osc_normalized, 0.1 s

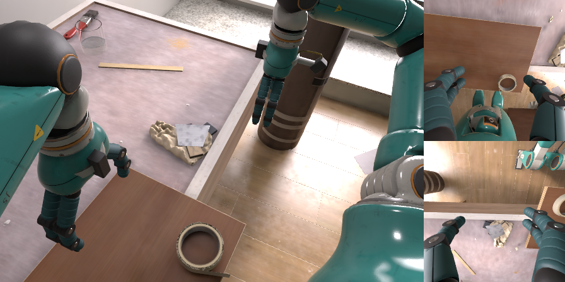R 323 -402 945, 0 0 -100, -8 100 0, 103, tips 0 -61 145, 12 59 147, -12 59 147. L 477 -39 983, 0 0 -100, 0 -100 0, 104, tips 0 61 146, 12 -60 147, -12 -60 147. Camera 270 91 1378, 21 -60 -77, -91 -40 7

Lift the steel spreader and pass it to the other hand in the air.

[0.116, 0.013, -0.081, 0.000, 0.002, 0.055, -0.38, 0.000, 0.014, -0.002, 0.000, -0.024, -0.002, 0.000, -0.024, -0.002, 0.000, 0.000, 0.000, 0.000, 0.000, 0.000, -0.40, 0.000, -0.014, 0.001, 0.000, 0.016, 0.000, 0.000, 0.017, 0.000]
